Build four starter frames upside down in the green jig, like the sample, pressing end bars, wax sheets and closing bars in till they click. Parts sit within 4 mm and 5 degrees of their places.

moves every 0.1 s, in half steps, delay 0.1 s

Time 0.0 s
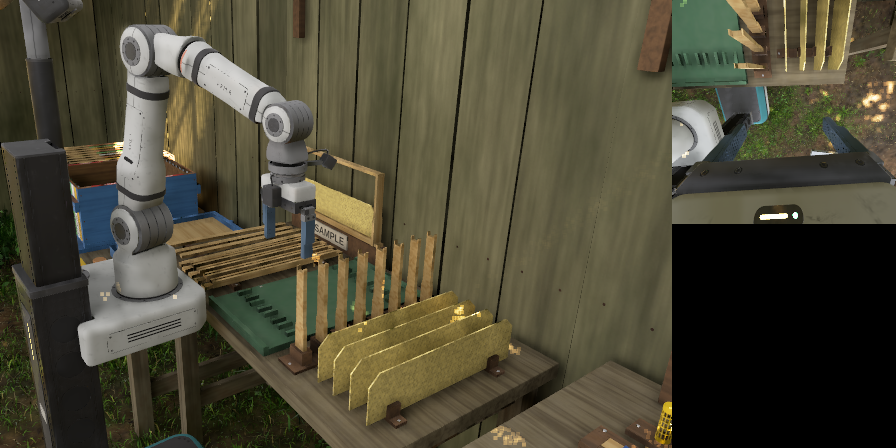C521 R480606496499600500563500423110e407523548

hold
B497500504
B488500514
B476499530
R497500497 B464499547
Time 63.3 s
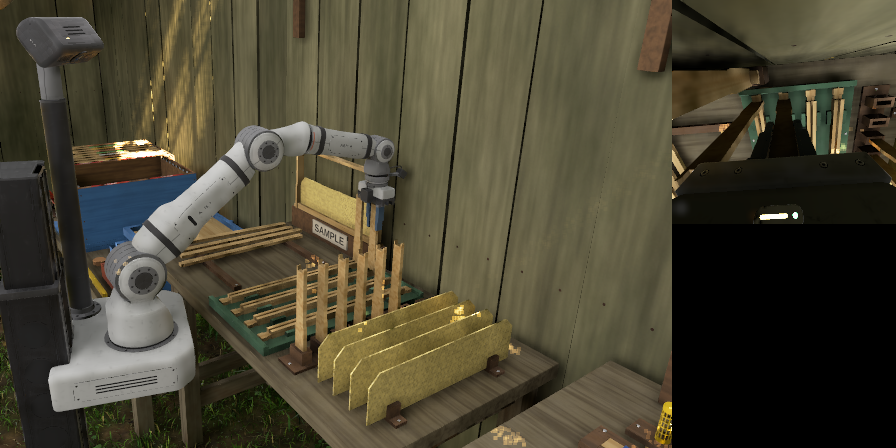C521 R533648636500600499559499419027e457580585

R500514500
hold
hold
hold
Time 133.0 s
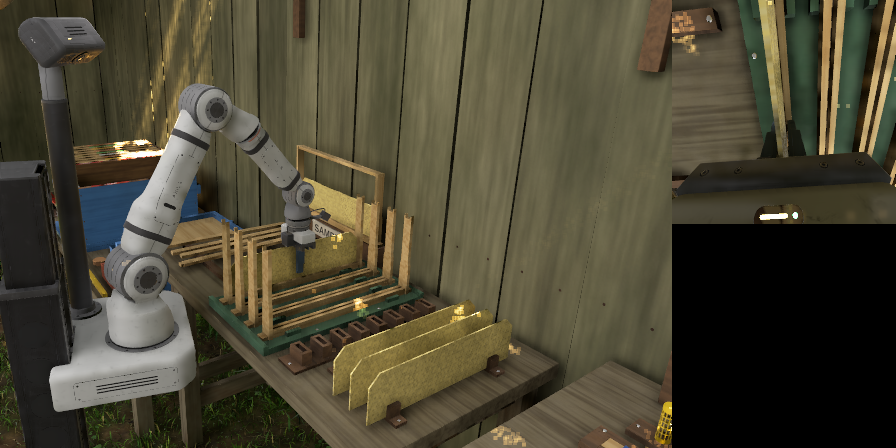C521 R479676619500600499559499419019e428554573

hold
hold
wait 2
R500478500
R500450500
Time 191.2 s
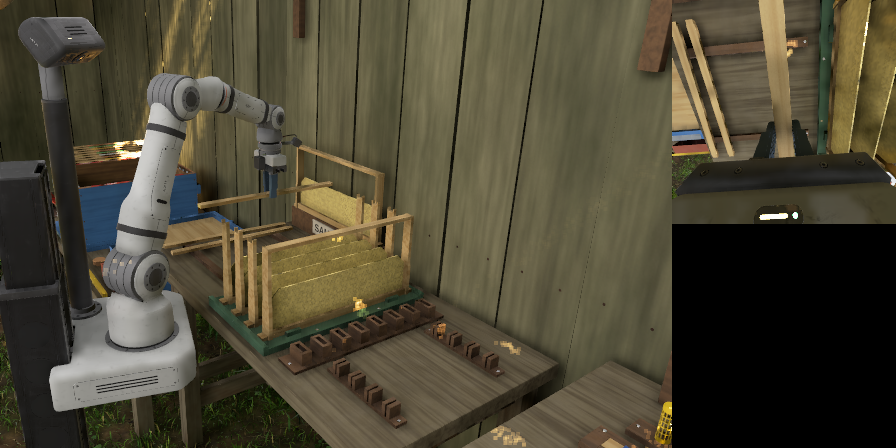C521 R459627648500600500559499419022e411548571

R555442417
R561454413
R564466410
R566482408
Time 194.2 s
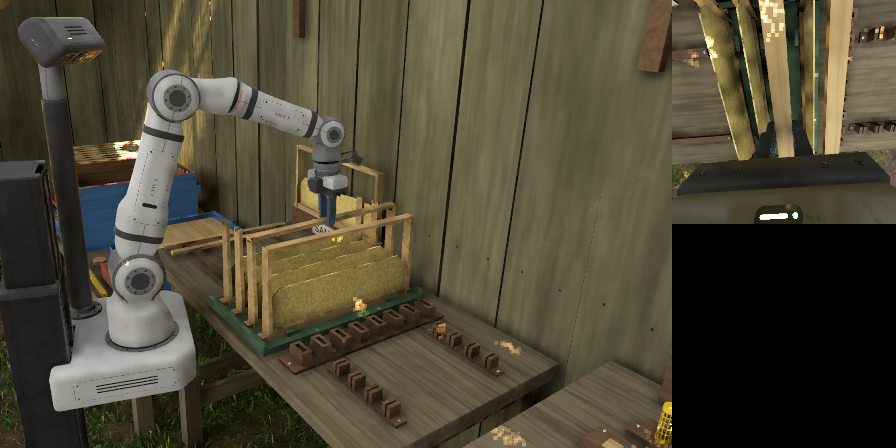C521 R498629590501600500559499419022e417546552

R502512500
R500514500
R500514500
R498518500
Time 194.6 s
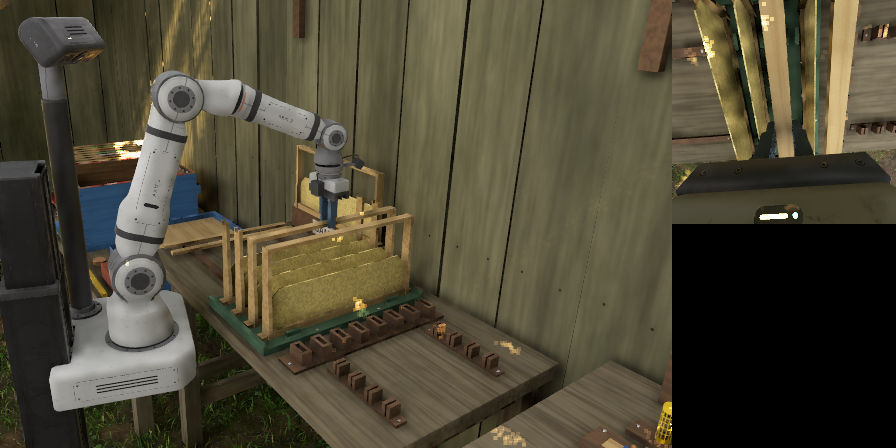C521 R499630590501600500559499419022e418546553

R498520500
hold
hold
R498520498
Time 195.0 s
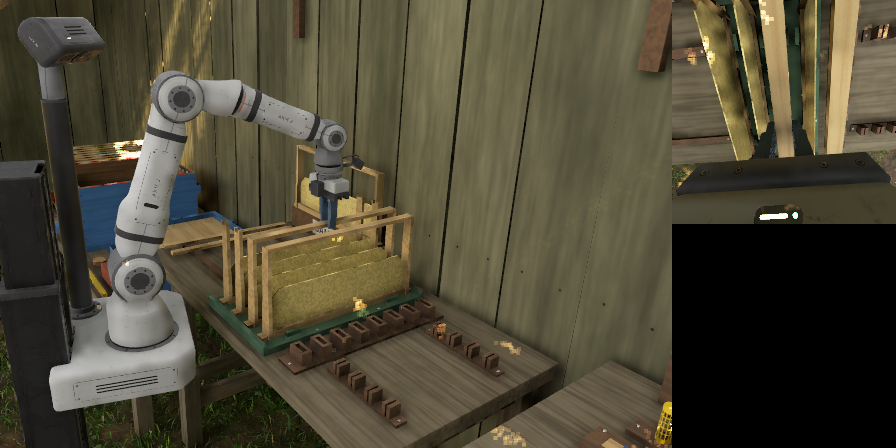C521 R499630590501600500559499419022e418546553

R498522498
R498524498
R498526498
hold
hold
R498528498
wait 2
R498518498498500504513
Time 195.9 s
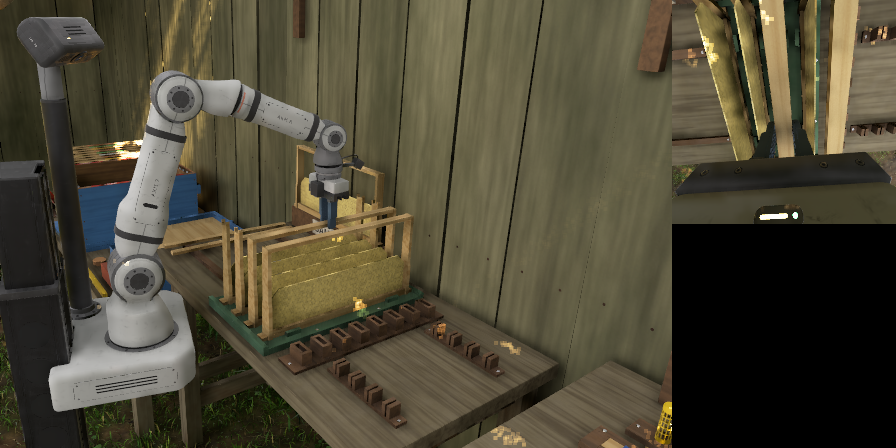C521 R499630590501600500559499419022e418546553

R498510498
R498508498
hold
hold
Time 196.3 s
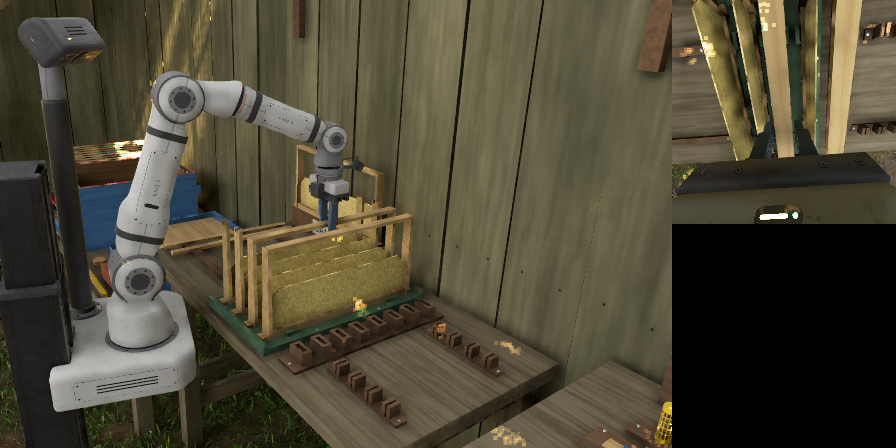C521 R499632590500600500559500419035e418546553

hold
R500498500
hold
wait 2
R497478506
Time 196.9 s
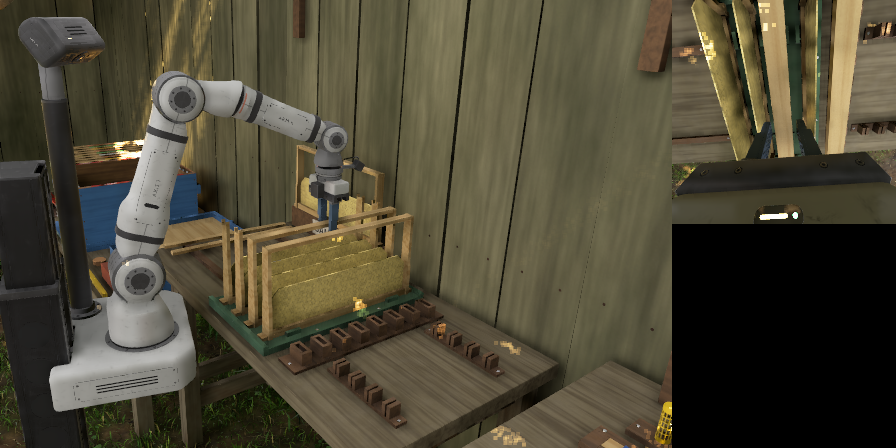C521 R499631590500600500559500419035e418546553

R492460515
R478460537
R466478558
R453500582
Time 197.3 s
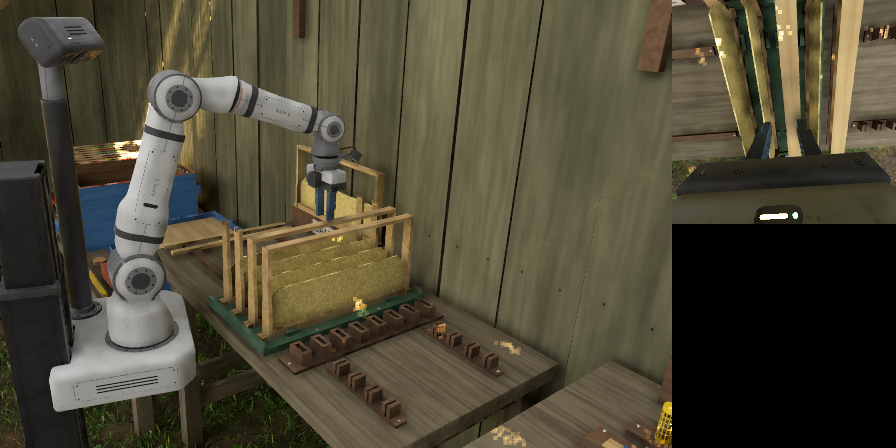C521 R495625597500600499559500419035e416546554

R444516595
R439526603
R439528603
R439526603
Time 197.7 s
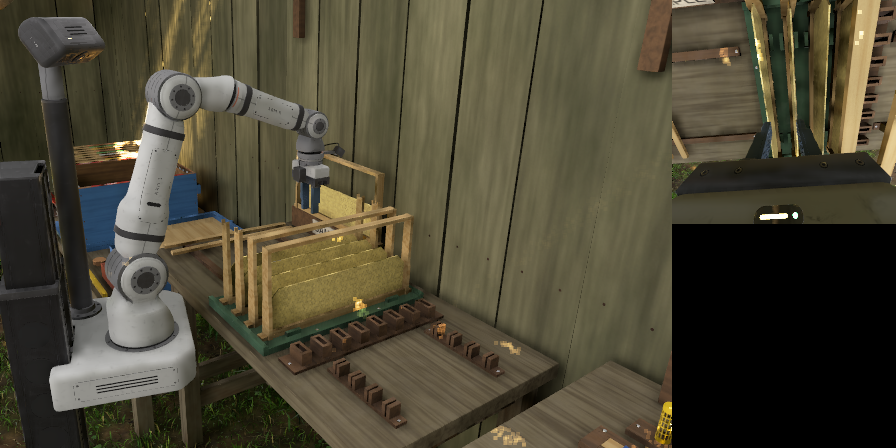C521 R482630619500600499559499419035e415546560

R441526603
R441526603
R441526603
R439524603
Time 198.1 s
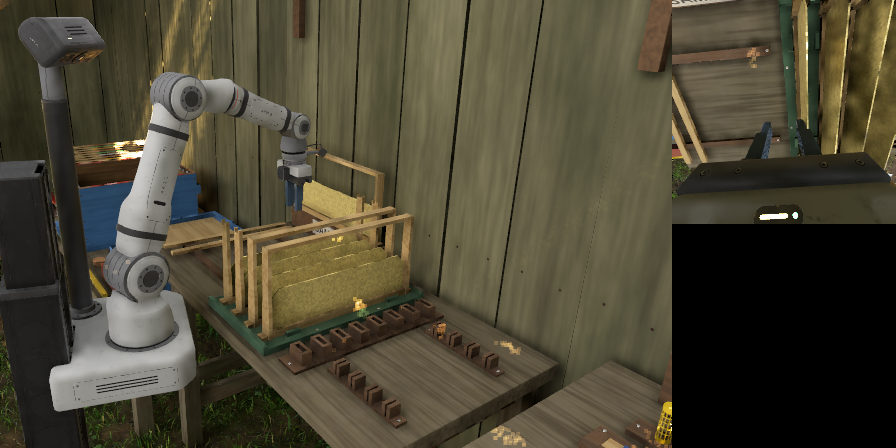C521 R472634637500600499559499419035e415549569

R439526603
R441526603
R441526601
R441524603
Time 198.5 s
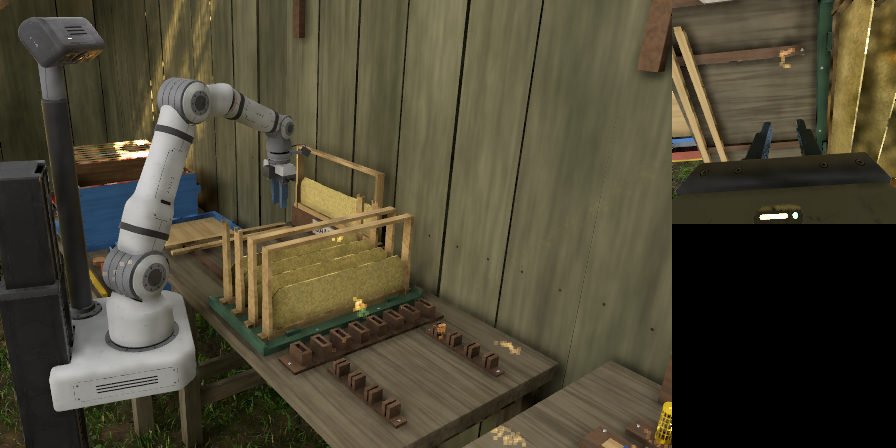C521 R460639658500600499559499419035e415553581

R439524603
R441526603
R441526601
R441526601
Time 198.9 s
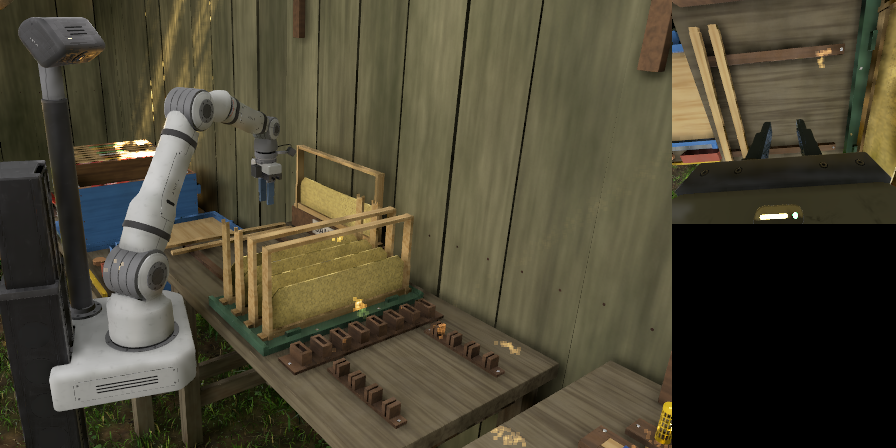C521 R448644678500600499559499419035e414561596

R441526601
R441526601
R444524595
R456518575
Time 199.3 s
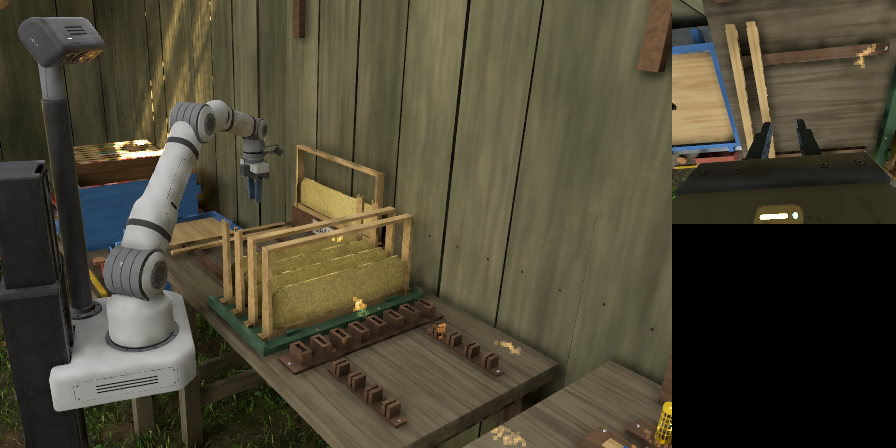C521 R436649698501600499559499419035e411573611

R470512552
R485506526
R493502511
hold
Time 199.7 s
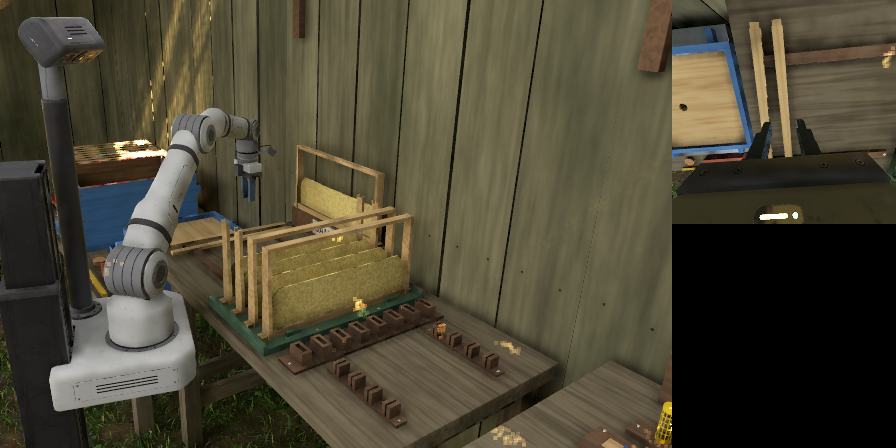C521 R432651705501600499559499419035e410579617

hold
hold
R493520493
R482542486
R469570479
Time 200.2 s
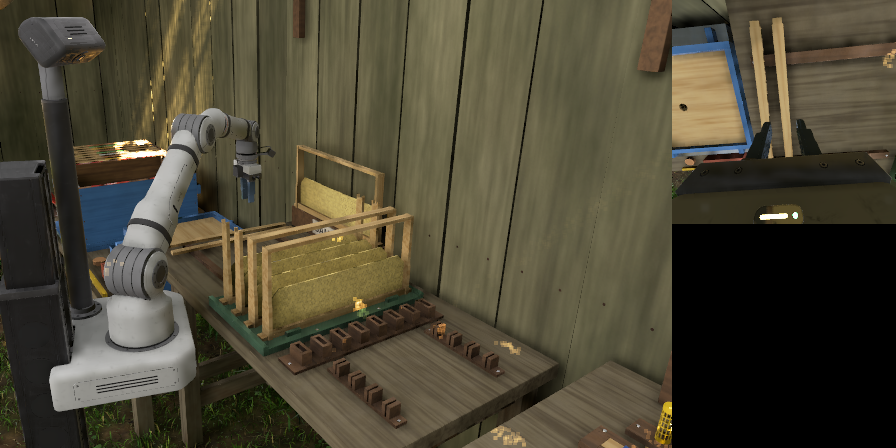C521 R430656704500600500559500419035e410578616

R463584474
R463596472
R467594476
R476586483
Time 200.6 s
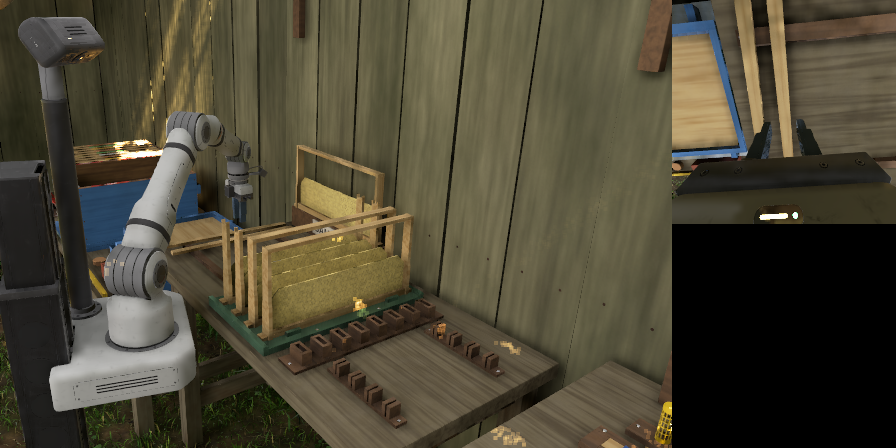C521 R423675699500600500559499419035e407577616

R485574490
R494560497
R500548498
R500528500
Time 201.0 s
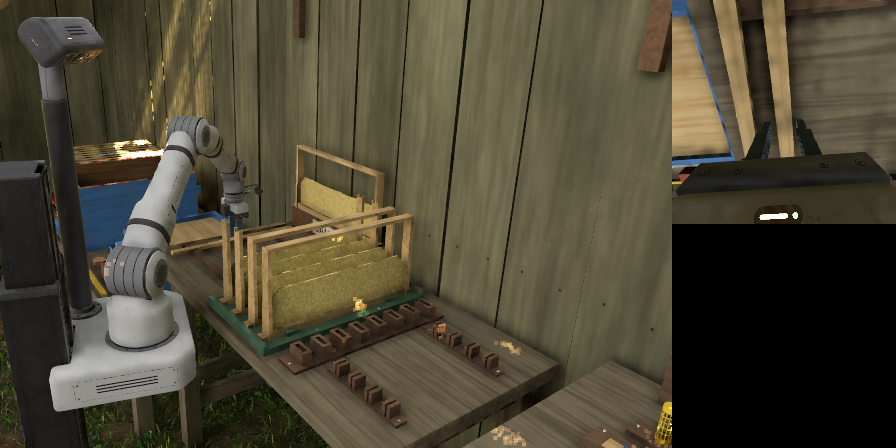C521 R422686698500600500559499419035e407581619

hold
hold
R500500500500500500465
hold
hold
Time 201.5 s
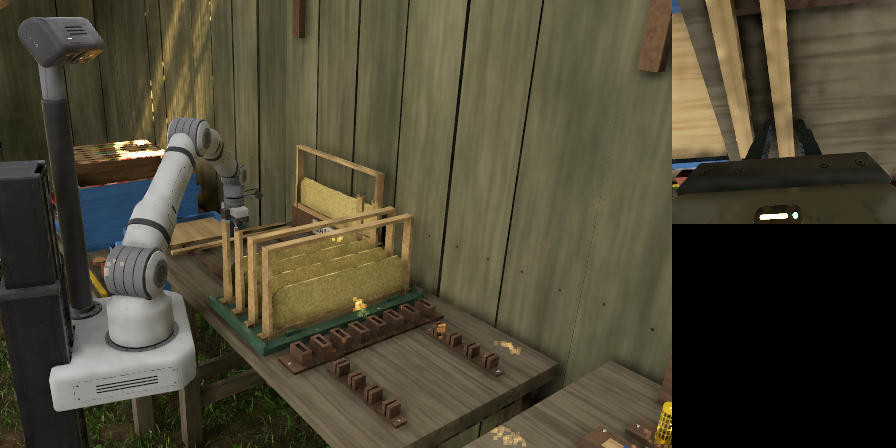C521 R422687698500600500559500419035e407582620

hold
hold
hold
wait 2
R500476500
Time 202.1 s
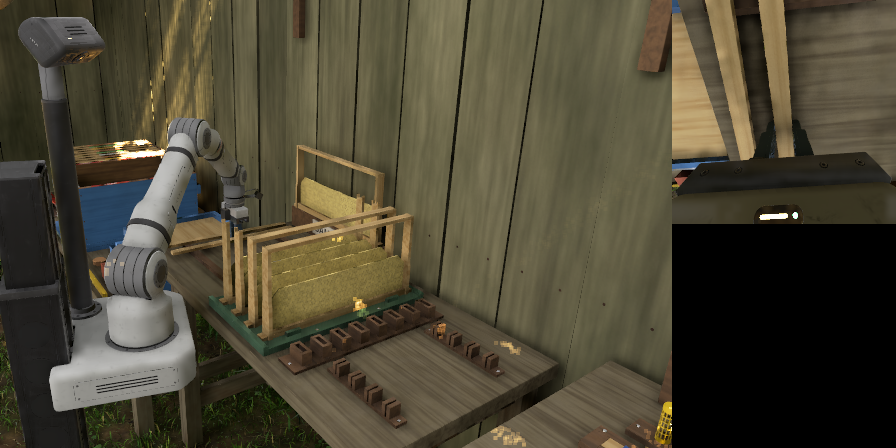C521 R422687698500600500559500419022e407582620

R502450498
R505418493
R510402485
R524398465
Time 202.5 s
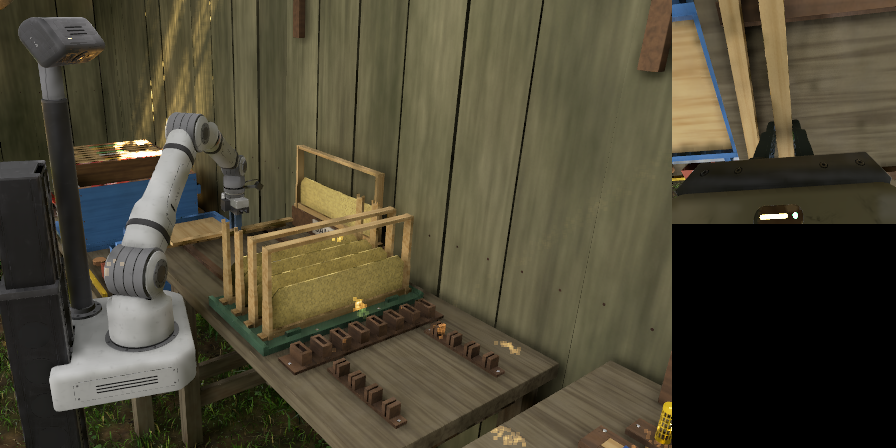C521 R423673697500600500559500419022e406575614

R538408445
R550420430
R556430423
R557434419
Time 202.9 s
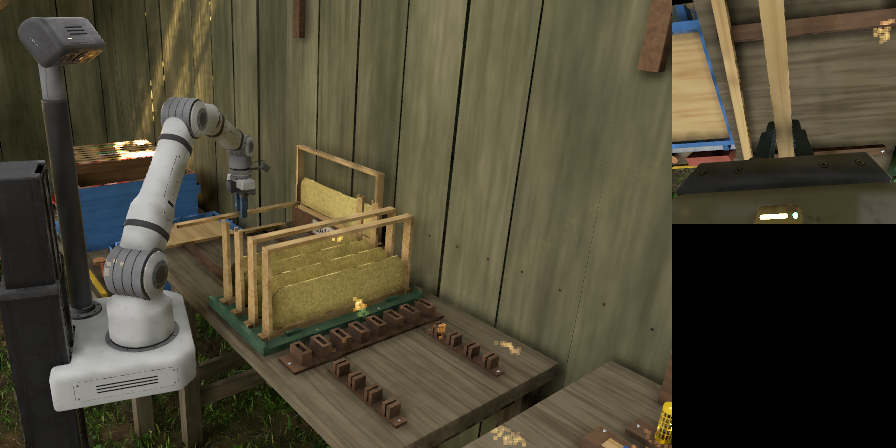C521 R432657684500600500559500419022e409564601

R557434419
R556434421
R556434421
R558434421
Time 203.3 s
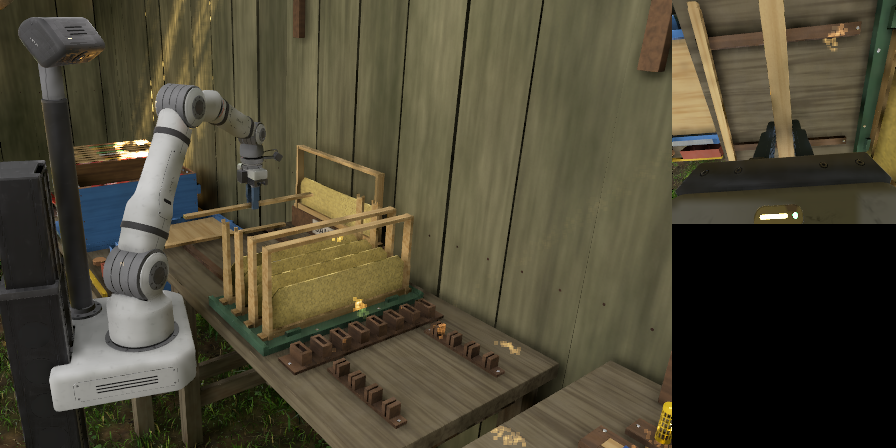C521 R444642666500600500559500419022e410555587

R557434419
R558434421
R558434421
R558436421
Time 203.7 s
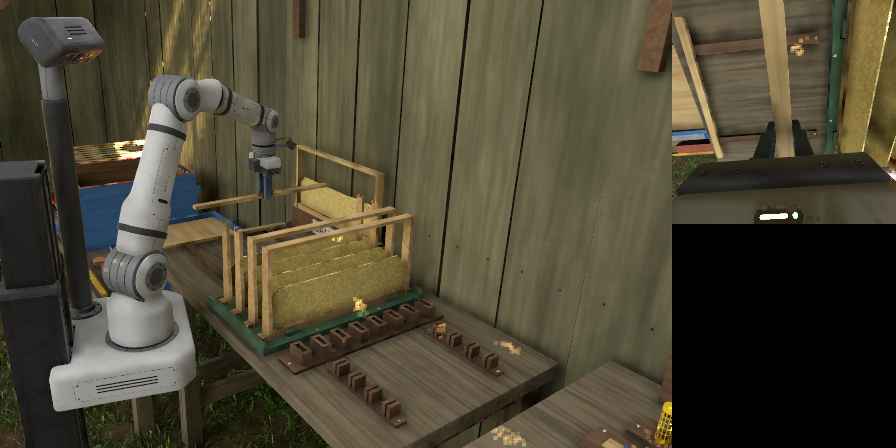C521 R454631652500600500559500419022e410549574

R559438419
R561446417
R565456412
R568470408
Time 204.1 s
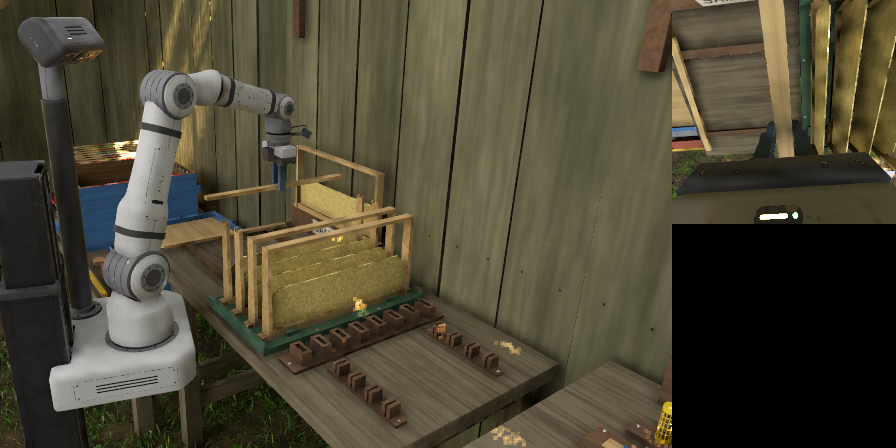C521 R467620635500600500559500419022e410546564

R570484408
R570494408
R570500408
R567506412
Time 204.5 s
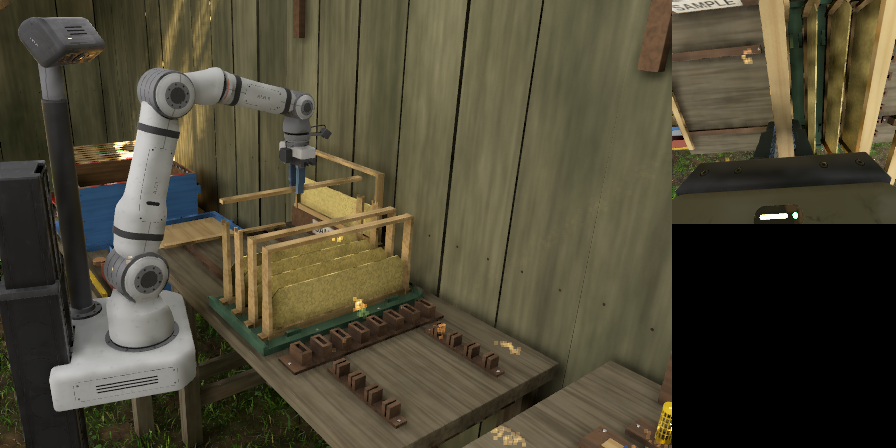C521 R481618617500600500559500419022e411545557

R560514423500500496500
R540526447501500494500
R521530473503500492500
R507522491
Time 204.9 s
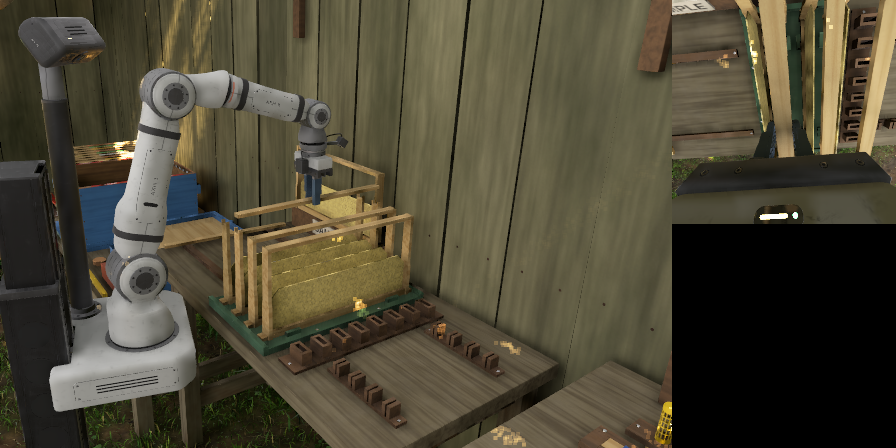C521 R489622605502600501559499419022e412545554

R502510498
hold
hold
hold
R500504500
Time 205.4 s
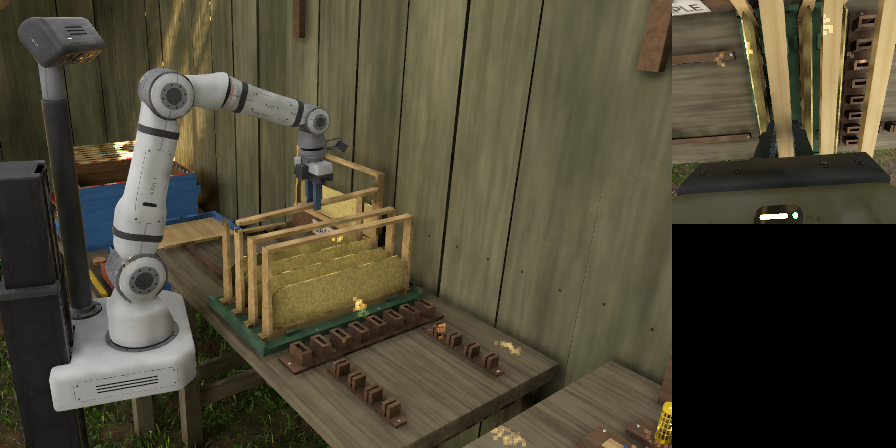C521 R489623605504600501559499419022e412545554

R500514500
R500520500
R500518500
R498512498
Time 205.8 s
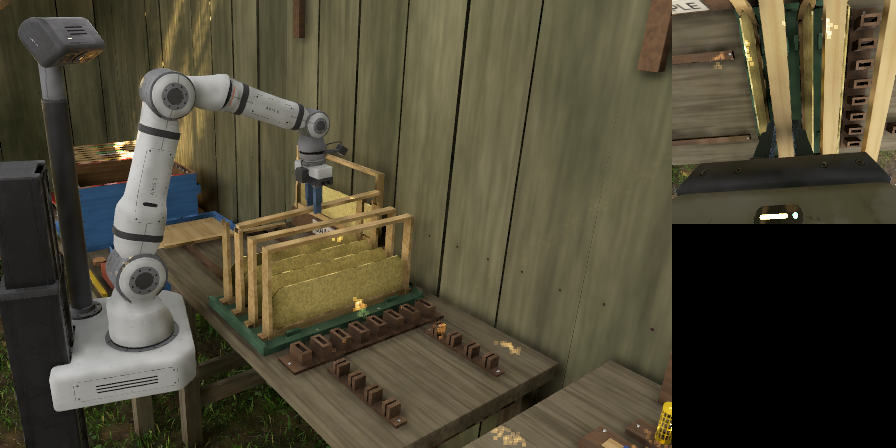C521 R490627605503600501559499419022e413545554

R493508495
R491508495
R494510497498500502500
R498512498496500504500
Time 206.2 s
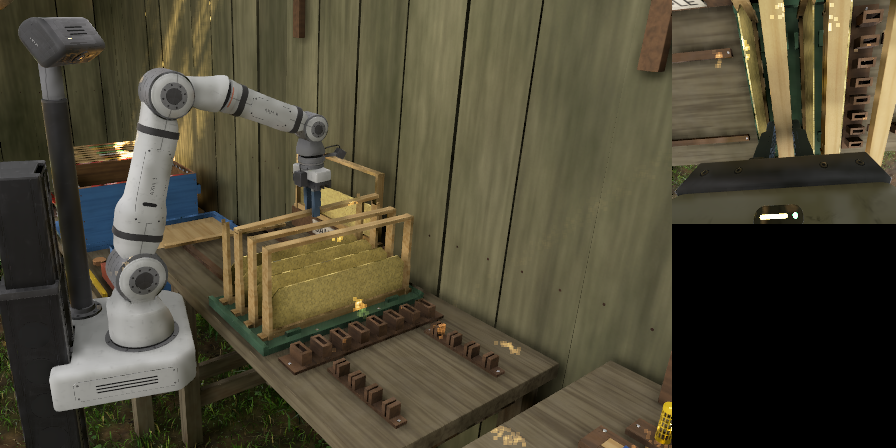C521 R488628604503600501559499419022e412545554

R500512500497500506500
R500512500
R500512500
R500514500
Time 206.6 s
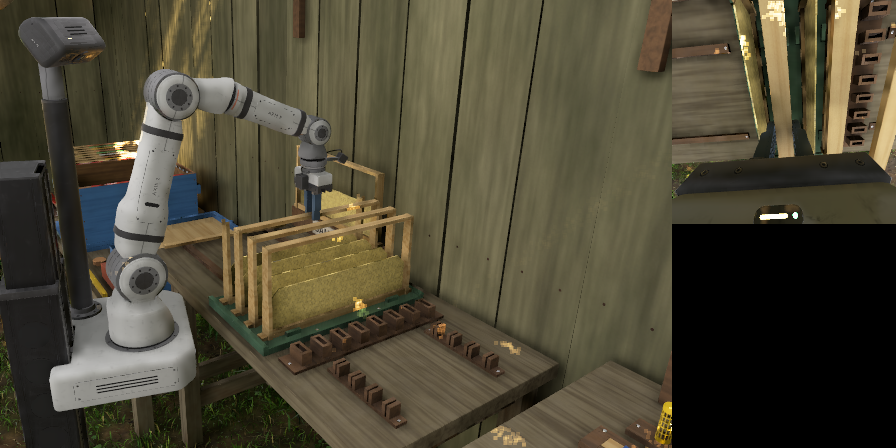C521 R489631604500600500559500419022e414545556

R500518500
R500522500
R500524500
R500524498
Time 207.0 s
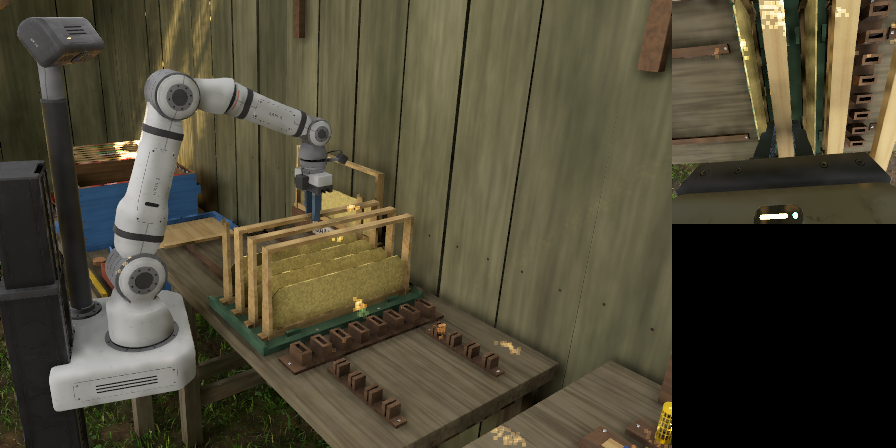C521 R489631604501600500559500419022e415545556

hold
hold
R498516500498500502513
R498508500
hold
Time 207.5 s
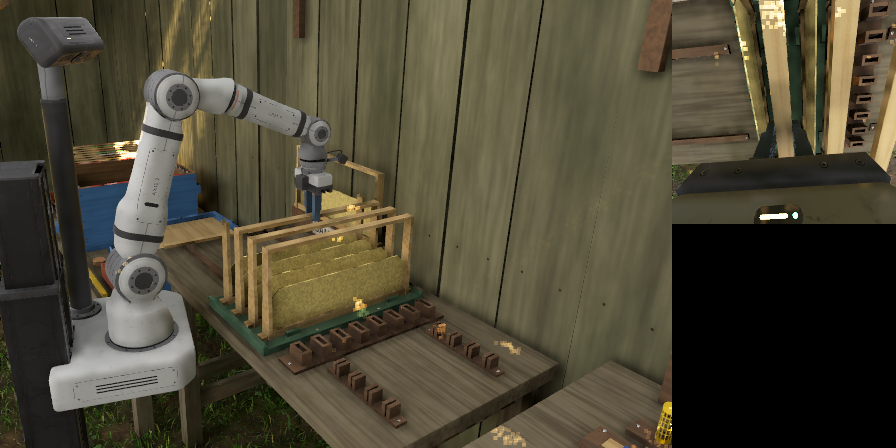C521 R489632604500600499559500419029e415546556

R500498500
R500496498
hold
hold
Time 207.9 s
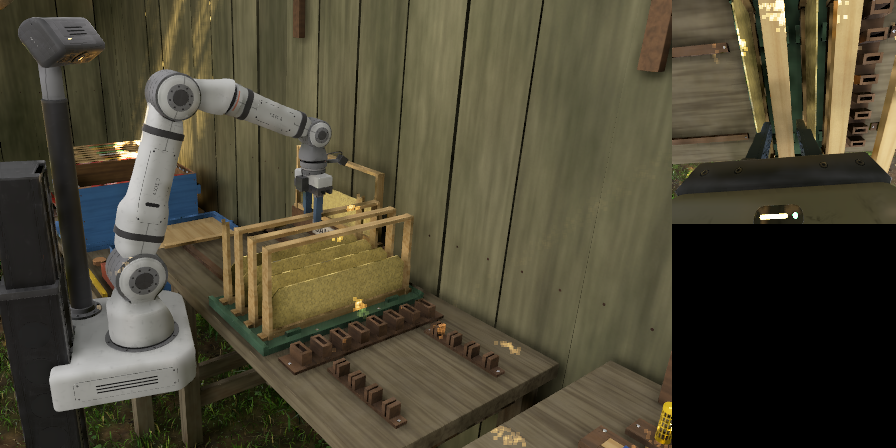C521 R489632604500600499559500419035e415546556

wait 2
R496478504
R493460513
R480458532
R468478556500502500500
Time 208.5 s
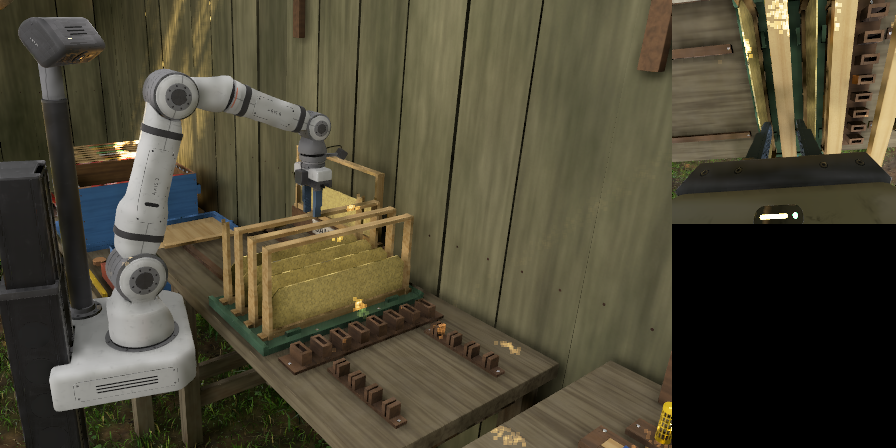C521 R487626607500600499559499419035e413545556

R455500580
R446516593
R443524599
R441526601
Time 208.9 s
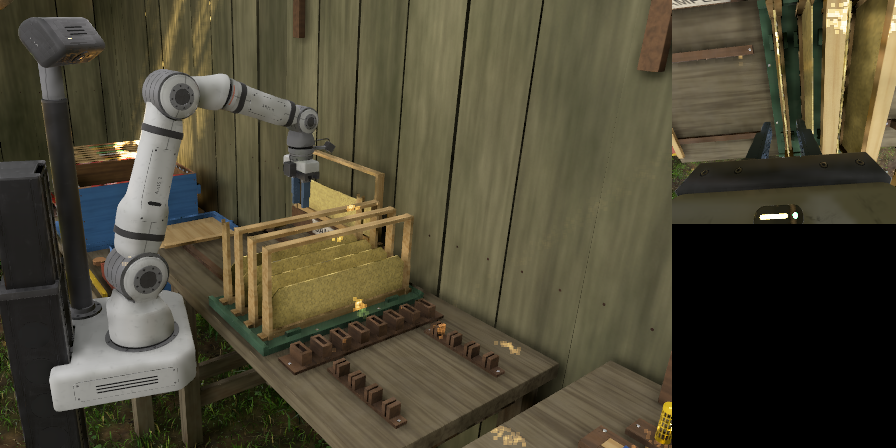C521 R476628627500600499558499419035e413546562

R441526599502502500500
R441526599
R441526599
R441526601
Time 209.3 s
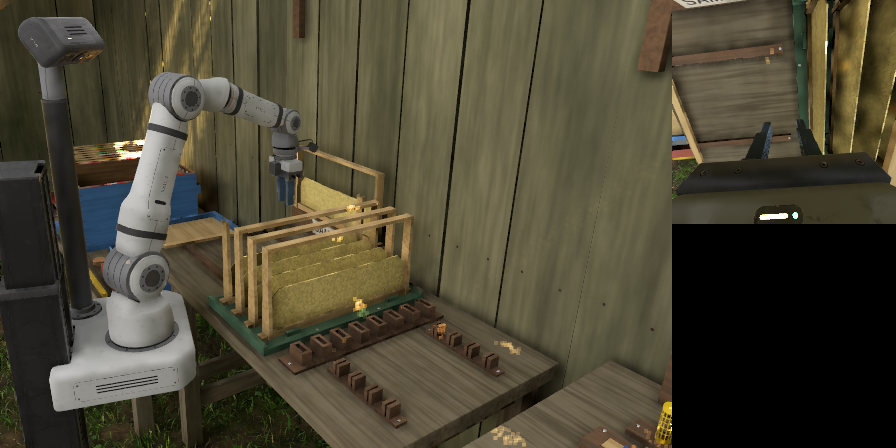C521 R464634647501600499558499418035e414549572

R441526601500502502500
R443524599
R443526599
R441526599
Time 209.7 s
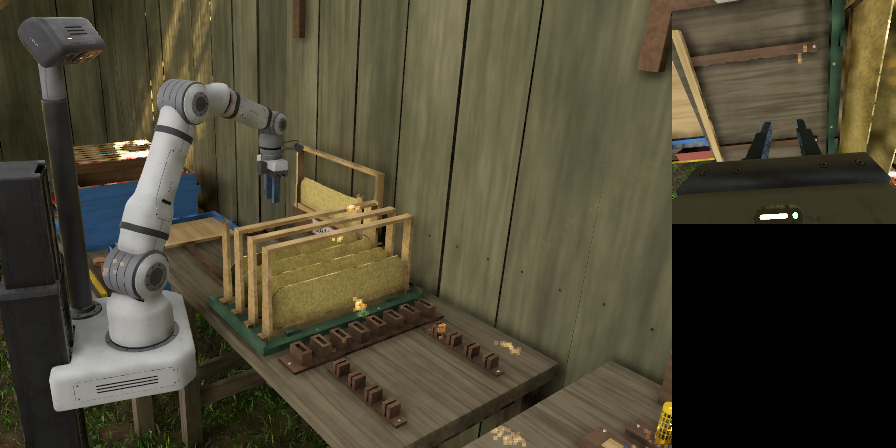C521 R454638664500600499557499418035e414555585

R441526601502502500500
R443524601
R443526599
R441526599
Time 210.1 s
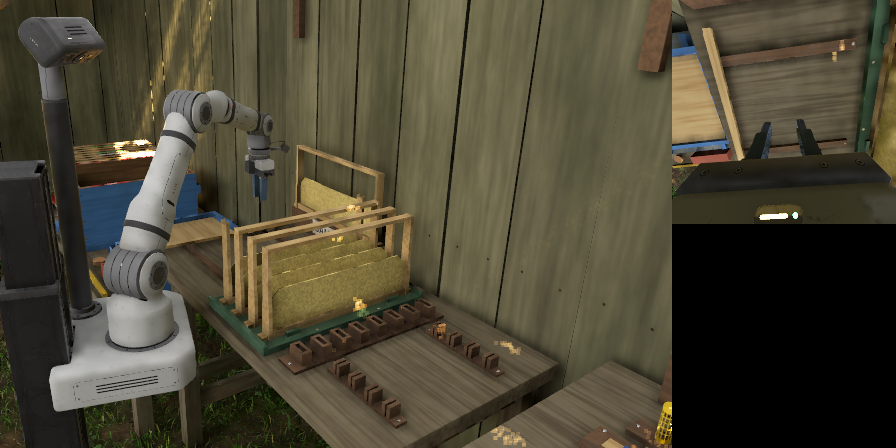C521 R442643685501600499556499417035e412563600

R441526599
R443526599
R444526597500502500500
R446524593
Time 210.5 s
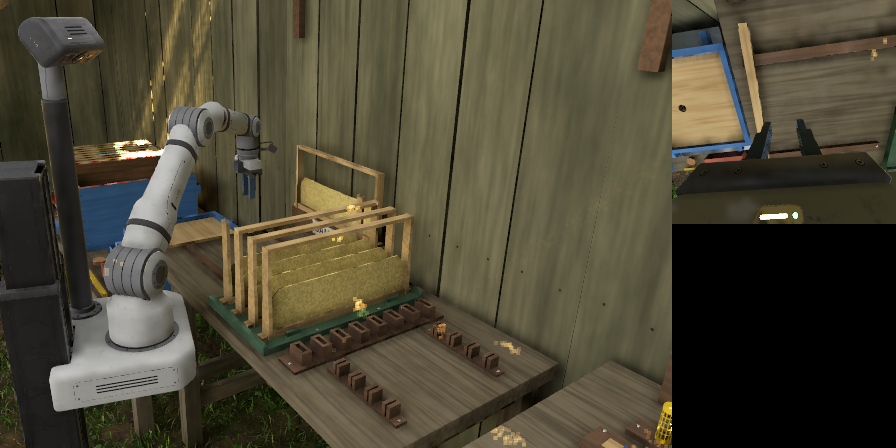C521 R431648704501600499555499417035e409577615

R458518573
R471512550
R485506526
hold
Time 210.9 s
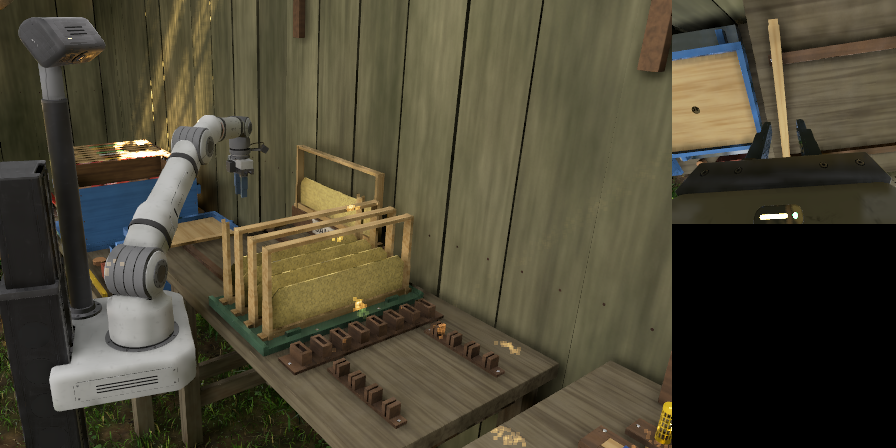C521 R424651716501600499555499417035e407590625

hold
hold
hold
hold
R491518495
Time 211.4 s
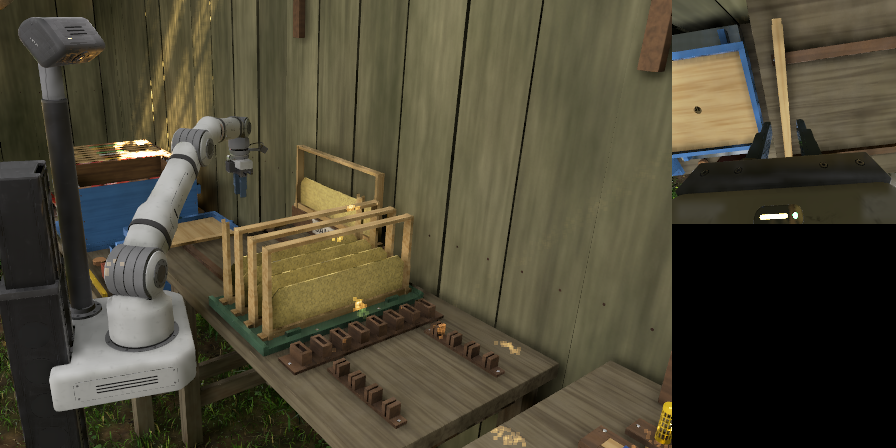C521 R424651716501600499555499416035e407590625

R483540488
R469568479
R463584476
R461594474
